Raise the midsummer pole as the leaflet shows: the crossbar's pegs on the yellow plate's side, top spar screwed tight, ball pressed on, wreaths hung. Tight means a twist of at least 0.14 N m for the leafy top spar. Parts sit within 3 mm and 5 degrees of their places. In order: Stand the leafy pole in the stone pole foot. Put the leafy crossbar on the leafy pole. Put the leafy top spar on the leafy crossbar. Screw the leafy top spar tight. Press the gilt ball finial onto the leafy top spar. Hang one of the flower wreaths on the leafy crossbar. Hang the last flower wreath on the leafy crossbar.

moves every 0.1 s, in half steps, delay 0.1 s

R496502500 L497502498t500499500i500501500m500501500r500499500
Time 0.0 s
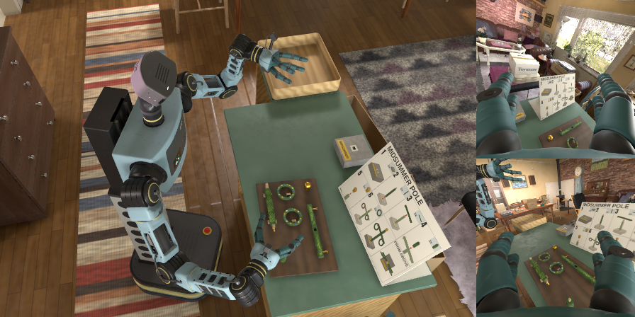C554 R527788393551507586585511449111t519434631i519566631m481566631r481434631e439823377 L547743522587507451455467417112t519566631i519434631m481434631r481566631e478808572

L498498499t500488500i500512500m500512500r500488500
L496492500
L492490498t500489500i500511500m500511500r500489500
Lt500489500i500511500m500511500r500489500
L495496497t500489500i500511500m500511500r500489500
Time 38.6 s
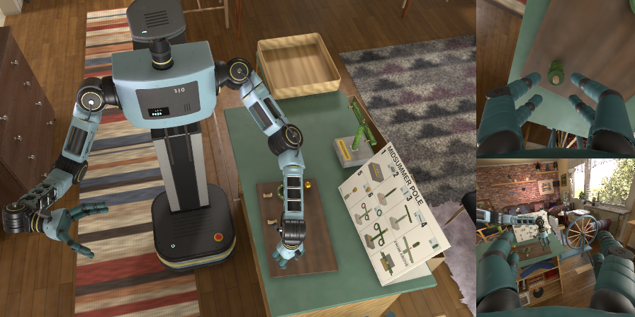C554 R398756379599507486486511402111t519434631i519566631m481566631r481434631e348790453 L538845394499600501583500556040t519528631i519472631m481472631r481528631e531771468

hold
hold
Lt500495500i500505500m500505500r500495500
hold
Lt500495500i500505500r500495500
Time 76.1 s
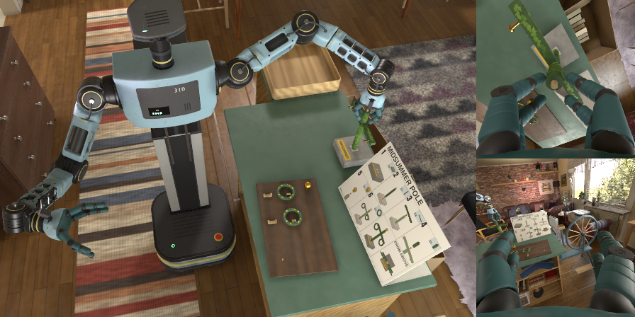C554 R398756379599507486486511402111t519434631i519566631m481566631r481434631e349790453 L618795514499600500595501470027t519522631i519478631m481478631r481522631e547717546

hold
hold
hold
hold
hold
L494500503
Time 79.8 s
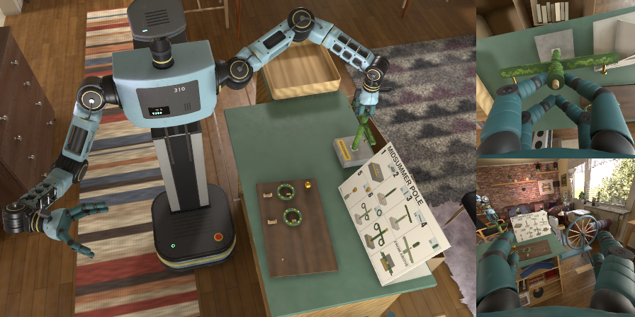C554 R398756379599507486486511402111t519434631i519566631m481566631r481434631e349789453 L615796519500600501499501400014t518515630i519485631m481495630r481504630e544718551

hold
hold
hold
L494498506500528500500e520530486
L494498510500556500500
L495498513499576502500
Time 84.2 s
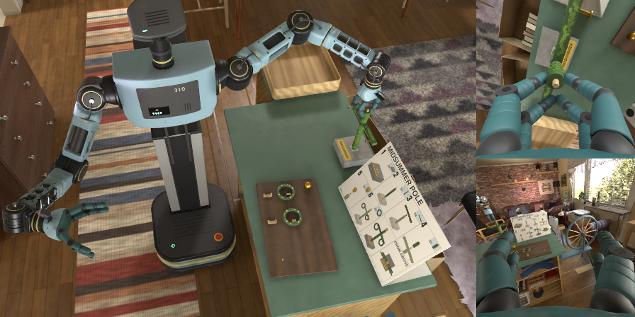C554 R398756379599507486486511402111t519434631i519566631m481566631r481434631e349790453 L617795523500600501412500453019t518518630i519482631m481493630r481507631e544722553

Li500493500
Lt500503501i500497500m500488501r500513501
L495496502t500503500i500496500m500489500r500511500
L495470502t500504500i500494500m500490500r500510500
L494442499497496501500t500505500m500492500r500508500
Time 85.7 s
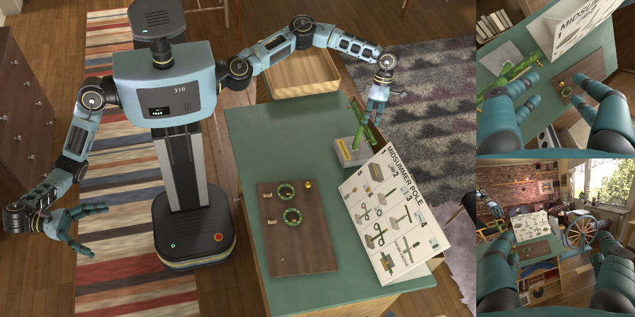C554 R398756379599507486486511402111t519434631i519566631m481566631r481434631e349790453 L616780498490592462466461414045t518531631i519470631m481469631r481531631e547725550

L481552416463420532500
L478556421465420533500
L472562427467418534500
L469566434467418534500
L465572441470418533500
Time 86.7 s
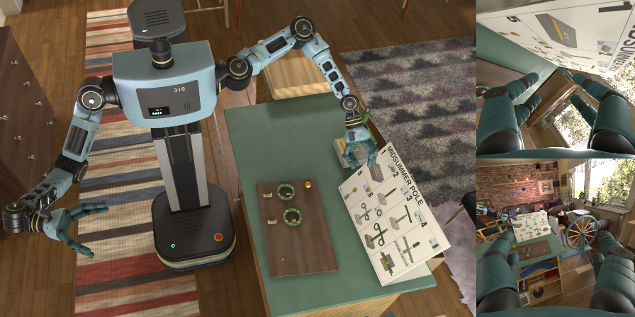C554 R398756379599507486486511402111t519434631i519566631m481566631r481434631e349790453 L607806465526564428577441476045t518531631i519469631m481469631r481531631e546727552

L440578484479416529500
L436576491479414529500
L430572497480414528500e533546450
L426568504479412525500
L422562511481412521500
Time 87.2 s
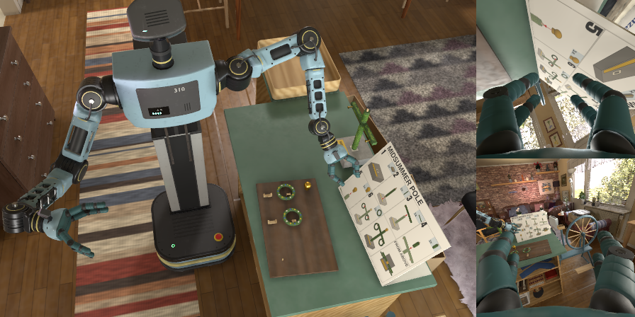C554 R398756379599507486486511402111t519434631i519566631m481566631r481434631e349790453 L596822461553562443585461537045t518531631i519469631m481469631r481531631e551733546

L418556518480412519500
L414550525479412516500
L412544530479412513500
L411536535479412509500
L415530537480414507500
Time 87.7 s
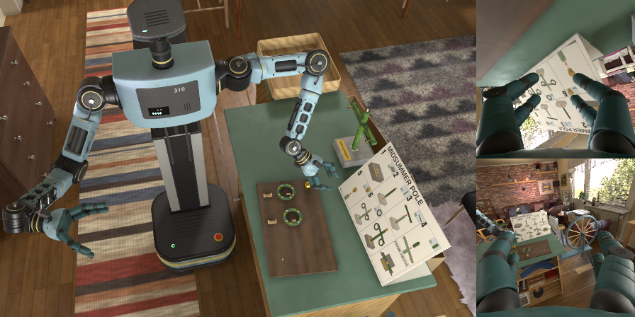C554 R398756379599507486486511402111t519434631i519566631m481566631r481434631e349790453 L581833466572564473548482586045t518531631i519469631m481469631r481531631e558741528

L423522534482422504500e503534421
L437518531483430502500
L453518526485442503500
L469518519486454504500
L482512511490470501500
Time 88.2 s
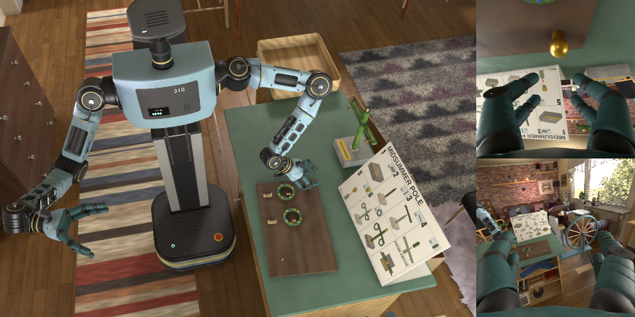C554 R398756379599507486486511402111t519434631i519566631m481566631r481434631e349790453 L567838473576565505497496600045t518531631i519469631m481469631r481531631e559748510

hold
hold
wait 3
L497502501
L497504501
hold
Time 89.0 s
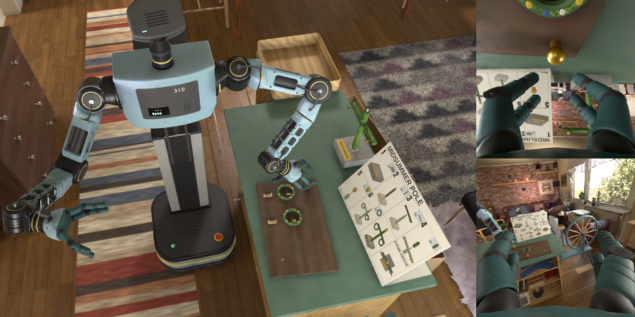C554 R398756379599507486486511402111t519434631i519566631m481566631r481434631e349790453 L565840475574566512484500599045t518531631i519469631m481469631r481531631e559750507

hold
hold
L502524501
L509546500
L513558501
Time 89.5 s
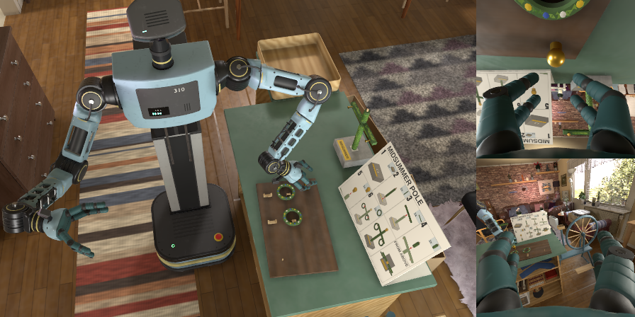C554 R398756379599507486486511402111t519434631i519566631m481566631r481434631e349790453 L565841475574566512484500599045t518531631i519469631m481469631r481531631e558750507

L512550502499500502500
L507532504
L501516503
hold
Lt500496500i500505500m500505500r500495500
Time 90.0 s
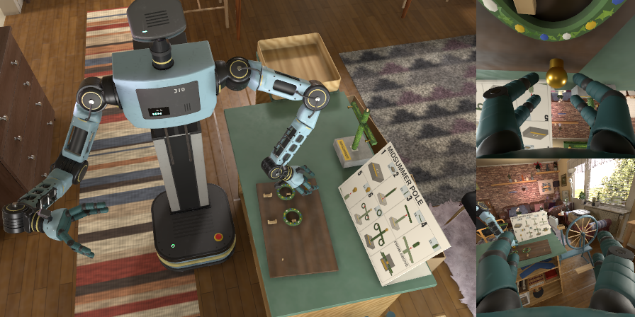C554 R398756379599507486486511402111t519434631i519566631m481566631r481434631e349790453 L568850475574567512484500599045t518531631i519469631m481469631r481531631e557754503

hold
Lt500496500m500505500r500495500
Lt500496500i500504500m500505500r500495500
Lt500496500i500504500m500505500r500495500
Lt500496500i500504500m500505500r500495500
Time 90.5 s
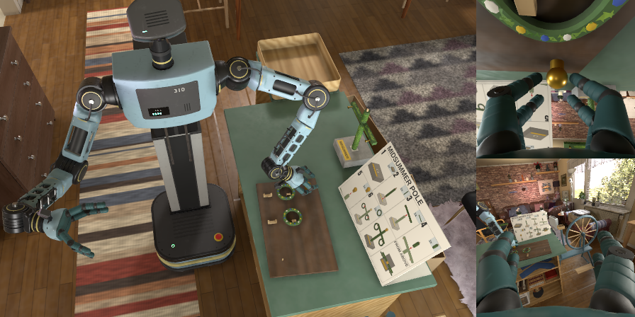C554 R398756379599507486486511402111t519434631i519566631m481566631r481434631e349790453 L568850475574567512484501599035t518526631i519475631m481475631r481525631e557754503

Lt500496500i500504500m500505500r500495500
Lt500496500i500504500m500505500r500495500
Lt500496500i500504500m500505500r500495500
Lt500501500i500499500m500505500r500495500
Li500499500m500505500r500495500
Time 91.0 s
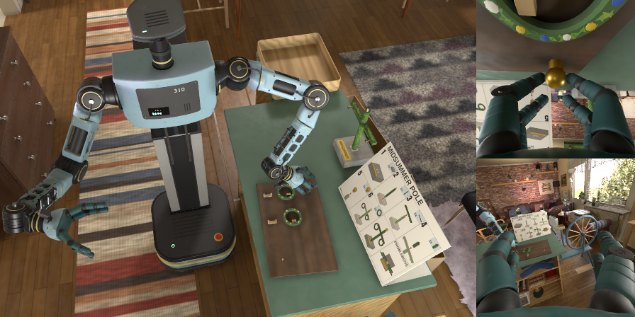C554 R398756379599507486486511402111t519434631i519566631m481566631r481434631e349790453 L568850475574567512484501599026t518521631i519479631m481482631r481518631e557754503

Lm500505500r500495500
Lm500505500r500495500
Lm500505500r500495500
Lm500505500r500495500
Lm500505500r500495500
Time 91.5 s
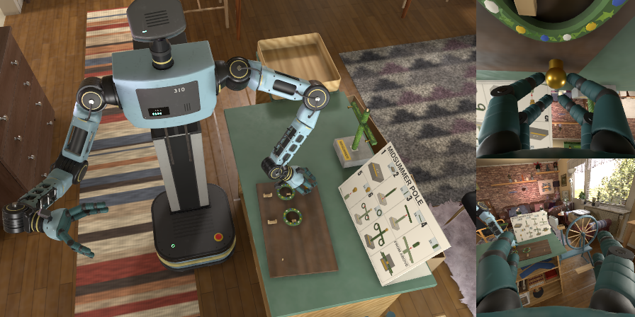C554 R398756379599507486486511402111t519434631i519566631m481566631r481434631e349790453 L568850475574567512484501599029t518523631i519478631m481489631r481511631e557754503

Lm500505500r500495500
Lm500505500r500495500
Lt500490497i500516495m500514493r500486493
Lt500496500i500505500m500503500r500497500
Lt500498500i500504499m500506498r500494498
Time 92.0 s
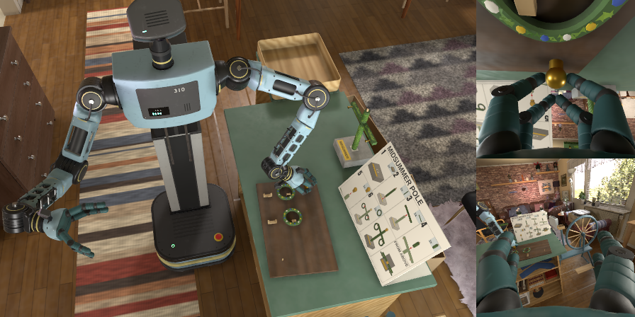C554 R398756379599507486486511402111t519434631i519566631m481566631r481434631e349790453 L568850475574567512484501599025t518521630i519480631m481494631r481506631e557754503

Lt500488496i500519493m500521489r500479489
Lt500477490i500534482m500534476r500466476
Lt500474487i500539477m500538469r500462469
Lt500474487i500539476r500462468
Lm500538469
Lt500475488r500462469
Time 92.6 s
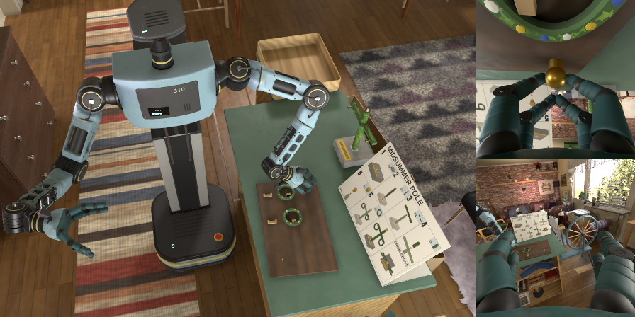C554 R398756379599507486486511402111t519434631i519566631m481566631r481434631e349790453 L568850475574567512484501599022t518519629i519481631m481495631r481505631e557754503

hold
hold
L498482503
L502460505
L519432515503494499500
L538416526505490498500
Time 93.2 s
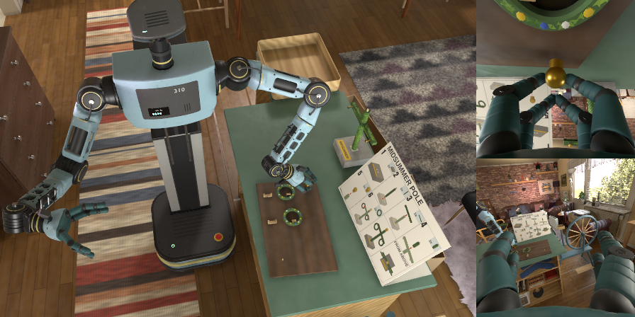C554 R398756379599507486486511402111t519434631i519566631m481566631r481434631e349790453 L568846475573567512484500599021t518519629i519481631m481495631r481505631e558752505

L558404540506486497500
L573398550507484495500
L580394557507484495500
L585392562507484495500
L584392563505486496500e467456619
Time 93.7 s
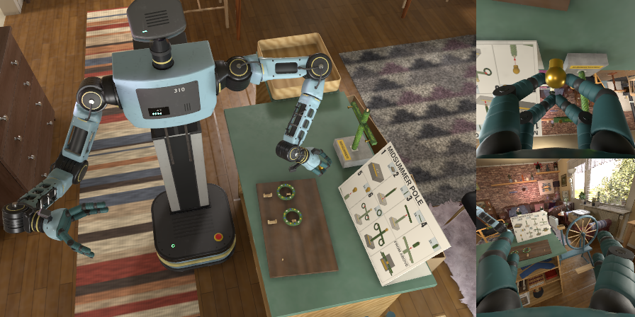C554 R398756379599507486486511402111t519434631i519566631m481566631r481434631e349790453 L582825484572565522474496597021t518519629i519481631m481495631r481505631e559741524

L582390567502488497500
L579392568499490497500
L577392571499490497500
L577392571498492496500
L578392574497494498500
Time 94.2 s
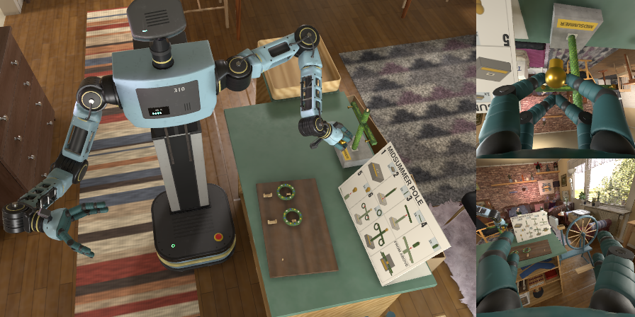C554 R398756379599507486486511402111t519434631i519566631m481566631r481434631e349790453 L599803498571565528467496594021t518519629i519481631m481495631r481505631e550732548

L575396575494496499500e447482562
L571402577494498499500e454492550
L564414573494500499500
L558430568494500499500
L546458556494500499500
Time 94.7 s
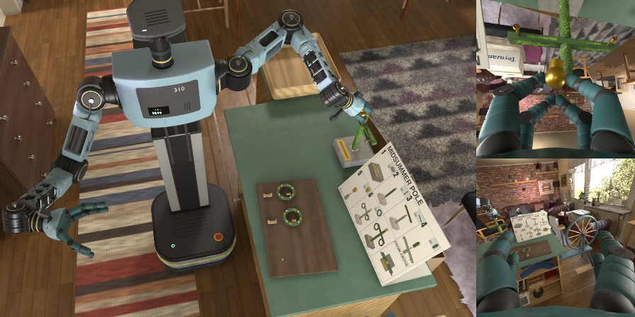C554 R398755379599507486486510402111t519434631i519566631m481566631r481434631e349789453 L614784511570566527465499594021t518519629i519481631m481495631r481505631e537728562

L536480546
L521494528497500498500
hold
L499500506
Lt501476489i499539475
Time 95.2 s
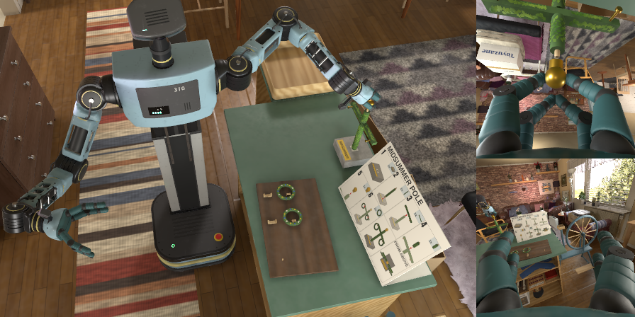C554 R398756379599507486486511402111t519434631i519566631m481566631r481434631e349789453 L622778520570567525465502594021t518519629i519481631m481495631r481505631e533727566

hold
hold
L496504500
L495508502
L495512502
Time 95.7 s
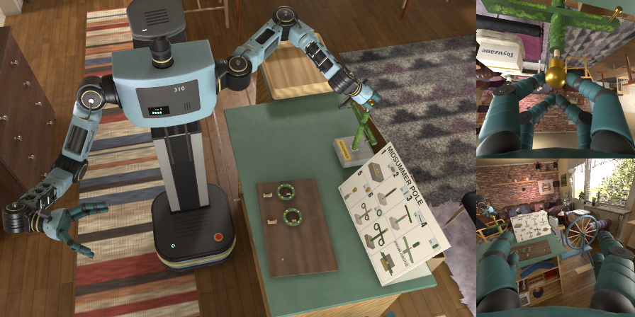C554 R398756379599507486486511402111t519434631i519566631m481566631r481434631e349789453 L622779520571566525465502594021t519519629i519481630m481495631r481505631e533727566

L495514502
L495514502
L495516502
L495516502
L495514502
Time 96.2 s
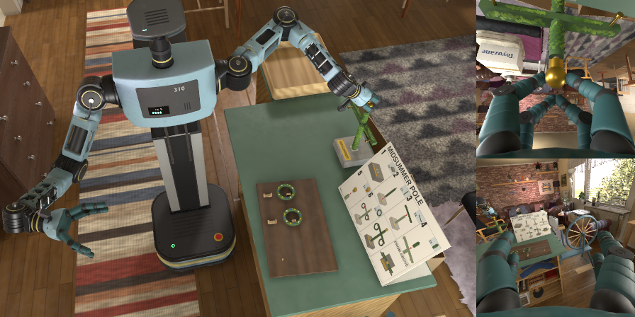C554 R398756379599507486486511402111t519434631i519566631m481566631r481434631e349789453 L622782520571566525465502594021t519519629i519481630m481495631r481505631e533727565

L495514502
L495512502
R496502502 L496498502
R499500502 L499498502
hold
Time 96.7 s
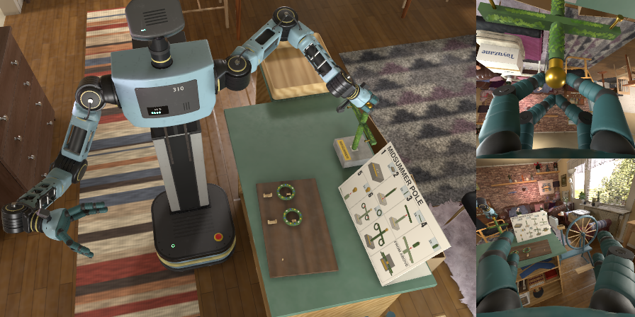C554 R397756379599507486486511402111t519434631i519566631m481566631r481434631e349789453 L621782520571566525465502594021t519519629i519481630m481495631r481505631e533727565

hold
hold
hold
L495504502
L496510500
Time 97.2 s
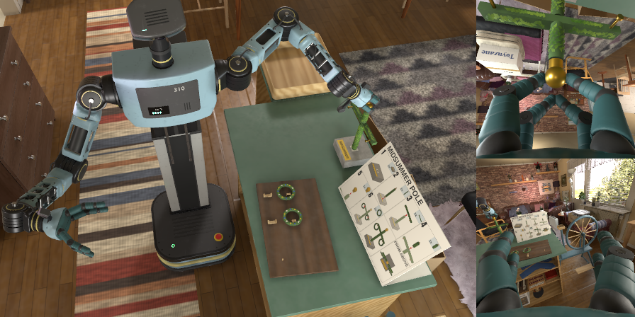C554 R397755379599507486486511402111t519434631i519566631m481566631r481434631e349789453 L622782520571566525465502594021t519519629i519481630m481495631r481505631e533727565

L496512500
L496514502
L496516502
L499516502
hold
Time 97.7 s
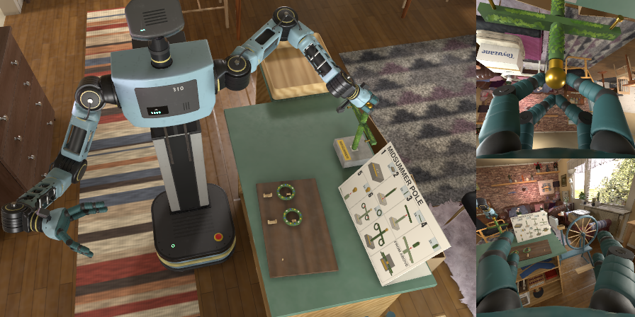C554 R397755379599507486486511402111t519434631i519566631m481566631r481434631e349789453 L621783520571566525465503594022t519519629i519481630m481495631r481505631e534727565

hold
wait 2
L499506502
L499498502t500481492i500531484m500530479r500469479
Lt500493498i500511496m500511494r500488494
Lt500501500i500499500m500499500r500501500
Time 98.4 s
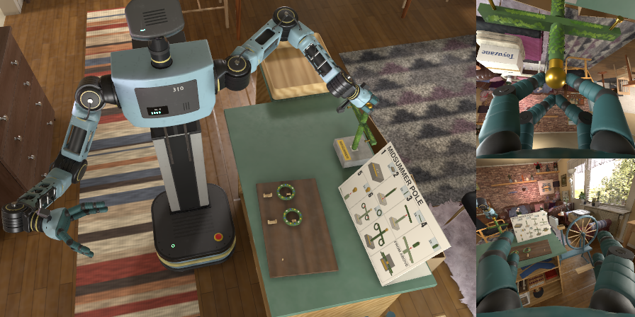C554 R397755379599507486486511402111t519434631i519566631m481566631r481434631e349789453 L621783520571566525465502594022t518519629i519481630m481495631r481505631e534727565

Lt500503500i500497500m500497500r500503500
Lt500505500i500496500m500496500r500505500
Lt500513501i500489500m500480499r500521499
hold
Lt500505501i500496500
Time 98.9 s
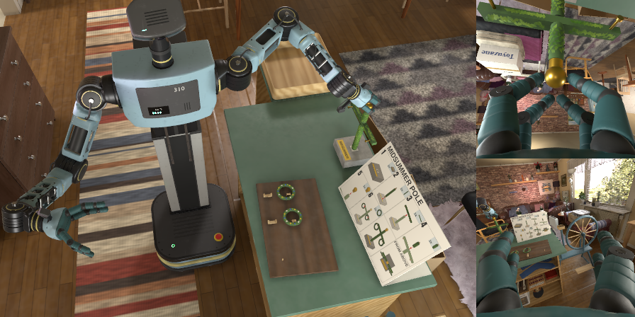C554 R397755379599507486486511402111t519434631i519566631m481566631r481434631e349789453 L622783520571566525465502594034t518525630i519475631m481489632r481512632e533727565

Lt500497500i500501500
Lt500495500
Lr500501500
hold
L493496501t500507500i500494500m500492500r500507500
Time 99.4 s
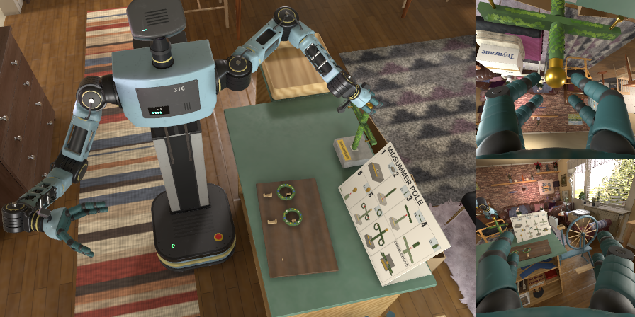C554 R398755379599507486486511402111t519434631i519566631m481566631r481434631e349789453 L622783520571566525465502594040t518528631i519472631m481473631r481528631e533727565

L474482492t500519500i500482500m500481500r500519500
L453472478t500526500i500474500m500473500r500526500
L437490446506498501500
L428524413511496504500m500487500
L427558390515494506500e591526416
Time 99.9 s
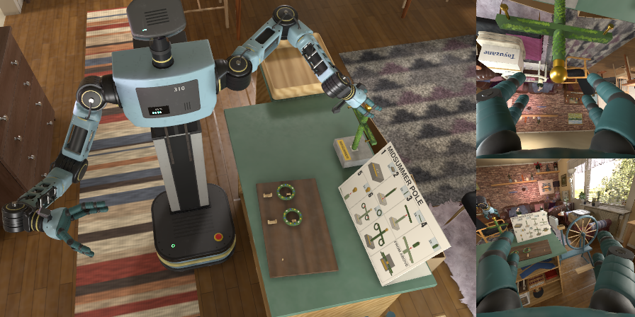C554 R397755380599507486486510402111t519434631i519566631m481566631r481434631e349789453 L615780515570566526464501593088t518553631i519449631m481449631r481551631e533726565

L427580381515496506500
L427588381510500506500
L424592386509504505500
L417592391504508505500
L412592395502512504500
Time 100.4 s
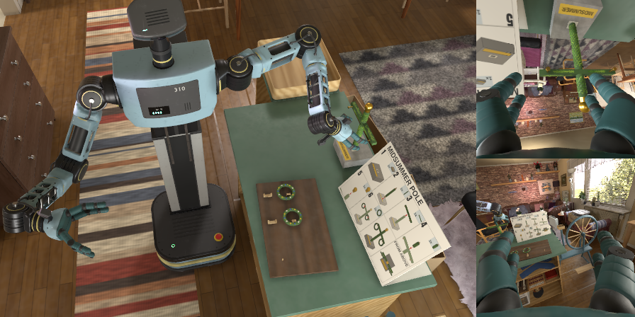C554 R398755379599507486485511402111t519434631i519566631m481566631r481434631e349789453 L600796491568566533464492593093t518554631i519446631m481445631r481554631e551731546

L408592399498518503500
L405594405495522504500
L397592410494528503500
L393588414490532501500
L385584419488536500500
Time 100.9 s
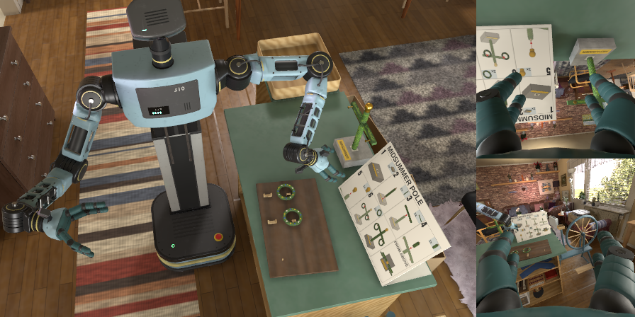C554 R398755379599507486485511402111t519434631i519566631m481566631r481434631e348789453 L581816469571567522478492597093t518554631i519446631m481445631r481554631e559739522

L381580421487540499500
L379578422489540499500
L381574426490540497500e480552413
L393570430494534499500
L409562437497530498500
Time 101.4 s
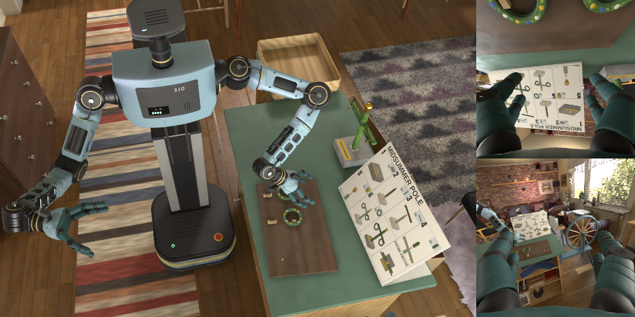C554 R398755379599507486486511402111t519434631i519566631m481566631r481434631e348789453 L557832452575566496505500600093t518554631i519446631m481445631r481554631e557752501

L433558448500522500500
L455552461500516500500
L476536477
L487520490
hold
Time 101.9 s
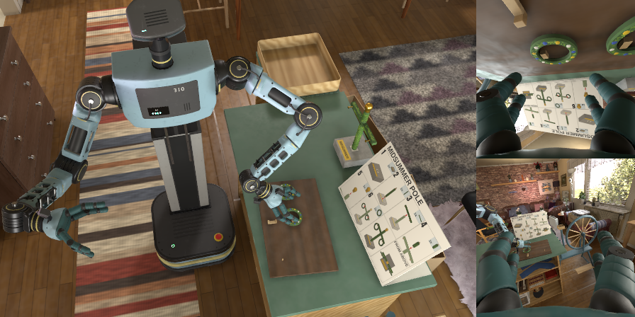C554 R398755379599507486486511402111t519434631i519566631m481566631r481434631e348789453 L547843442575565486518500598093t518554631i519446631m481445631r481554631e550761487

hold
L497500501500502500500
hold
hold
L506524497
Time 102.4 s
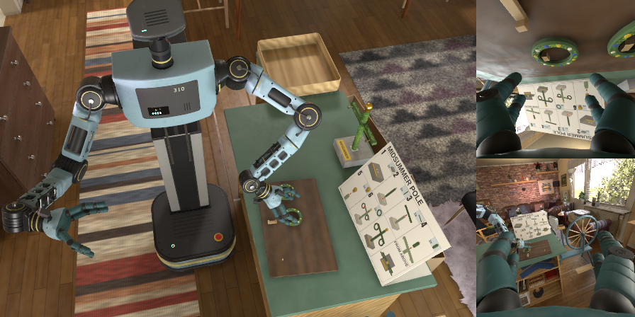C554 R398755379599507486486511402111t519434631i519566631m481566631r481434631e348789453 L546843442574565486519500598093t518554631i519446631m481445631r481554631e550761487

L513546494
L517556494
L516550495
L510532499
hold
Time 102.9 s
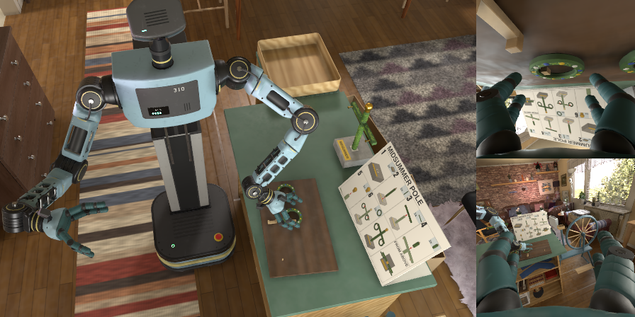C554 R398755379599507486486511402111t519434631i519566631m481566631r481434631e348789453 L550852441574565486519500598093t518554631i519446631m481445631r481554631e548764485

hold
Lt500493500i500506500m500505500r500494500
Lt500487500i500513500m500512500r500488500
L497502501t500487500r500488500
Lt500494500i500505500m500511500r500495500
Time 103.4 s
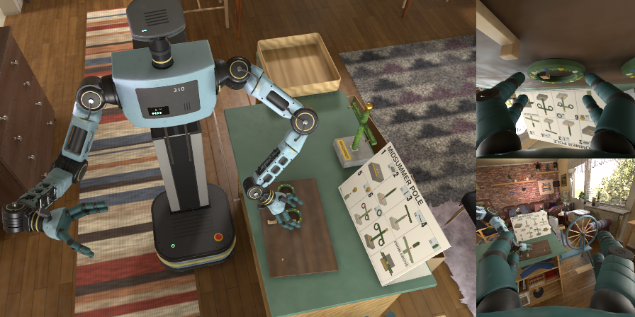C554 R398755379599507486486511402111t519434631i519566631m481566631r481434631e348789453 L550853441574565486519500598077t518546631i519453631m481452631r481547631e548765486

Lm500504500r500495500
Lt500498500i500502500m500501500r500498500
Lt500493500i500511500m500507500r500490500
Lt500487499i500519499m500515499r500483499
Lt500485499i500524498m500520498r500480498
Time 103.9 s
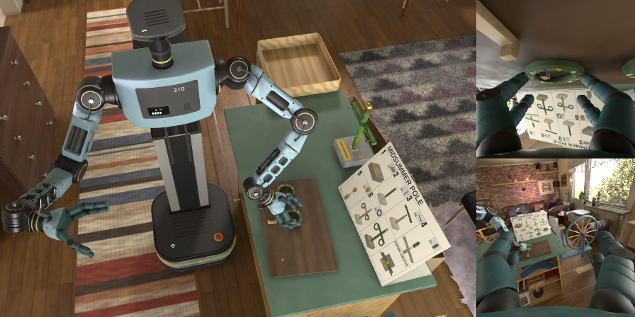C554 R398755379599507486486511402111t519434631i519566631m481566631r481434631e349789453 L550853441574565486519500598070t518542631i519456631m481460631r481539631e548765486

Lt500487499i500521498m500513498r500487498
Li500519498m500505499r500495499
Lt500490500i500515500m500496501r500504501
Lt500492500i500512500m500492501r500508501
Lt500493500i500510500m500491501r500509501
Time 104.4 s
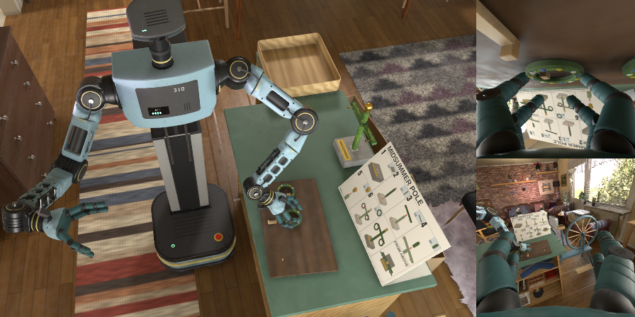C554 R398755379599507486486511402111t519434631i519566631m481566631r481434631e349789453 L550853441574565485519500598069t518541631i519456631m481473630r481526630e548765486

Lt500494500i500509500m500492501r500508501
L497490501503502499500t500491500i500514499m500499500r500501500
L500470504505504498500t500486499i500522498m500509499r500491499
L516448516514516499500t500482498i500527497m500515497r500484497
L541432537527532497500
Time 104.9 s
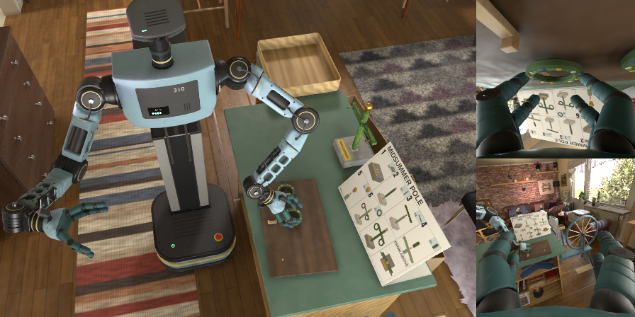C554 R398755379599507486486511402111t519434631i519566631m481566631r481434631e349789453 L550850441574566486521498598068t518541631i519456631m481470631r481529630e548764486

L566428558538548494500r500492498
L583430577547560490500
L587436586550566485500
L585442590551570478500
R496504500 L580448589551570471500
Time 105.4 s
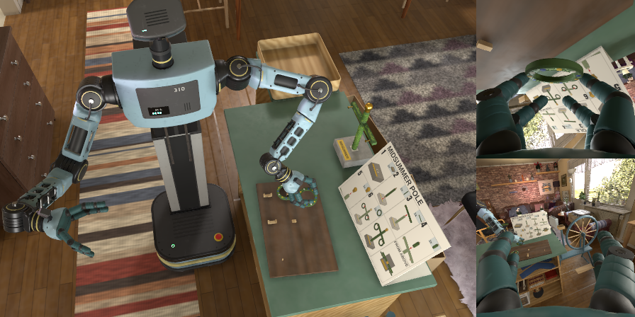C554 R398755379599507486486511402111t519434631i519566631m481566631r481434631e349789453 L565836454571567477554470578068t518540631i519456631m481481628r481518628e558749507

L575452586551568467500
L570456583551564462500e477444625
L564458578552562461500e469448604
L560462573553560459500e467452587
L556464568555558460500
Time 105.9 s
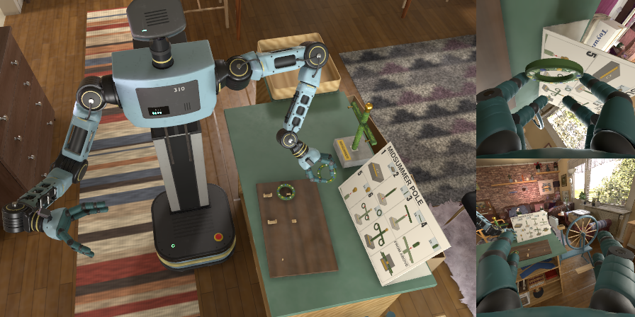C554 R398755379599507486486511402111t519434631i519566631m481566631r481434631e349789453 L581826471572561467569433528068t518540631i519456631m481481628r481518628e556736535

L555464566556556458500
L552464562559554457500
L551462556560552458500
L549464551559548460500
L548468545557544464500
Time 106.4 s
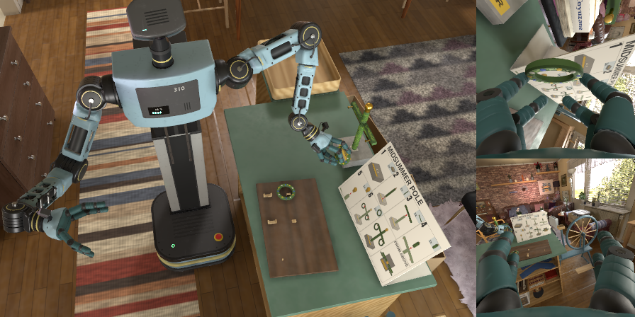C554 R398755379599507486486511402111t519434631i519566631m481566631r481434631e349789453 L593818484574554461546416471068t518540631i519456631m481481628r481518628e549725546

L546472540553540468500
L546480533546534476500
L543488525539526481500
L534494517527518485500
L518498508514510492500
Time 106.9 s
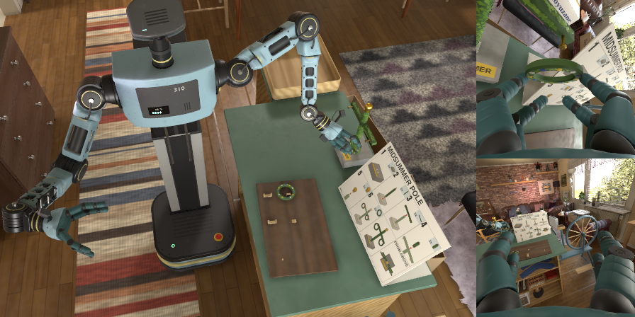C554 R398755379599507486486511402111t519434631i519566631m481566631r481434631e349789453 L603814491575553460519426436068t518540631i519456631m481481628r481518628e547716547

L505498503
hold
hold
hold
L511500501
L527502506
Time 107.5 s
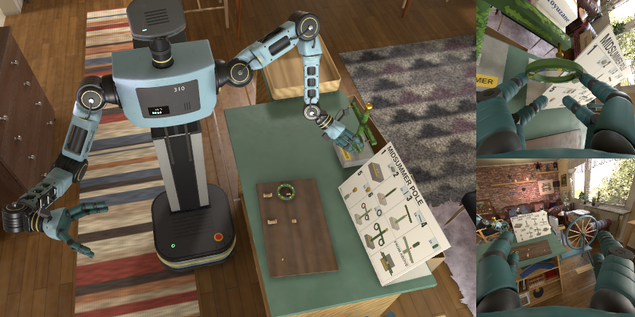C554 R398755379599507486486511402111t519434631i519566631m481566631r481434631e349789453 L606813492575553460513429430068t518540631i519456631m481481628r481518628e547715546

L539502508
L541504509
L531512506e516534493
L516520504
L503518502
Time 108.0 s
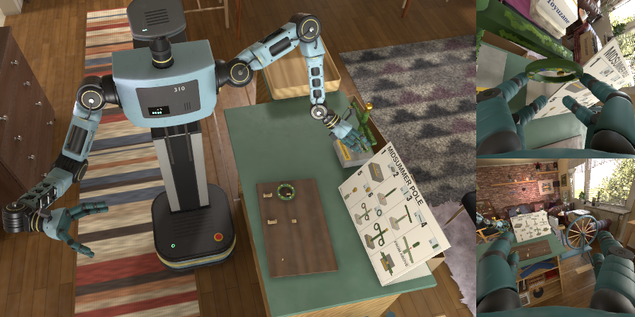C554 R398755379599507486486511402111t519434631i519566631m481566631r481434631e349789453 L613814493575553460513429431068t518540631i519456631m481481628r481518628e548717546

hold
hold
L496500500
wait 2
Lt500492499i500514499
Lt500501500i500501500
Lt500502500i500498500m500498500r500502500
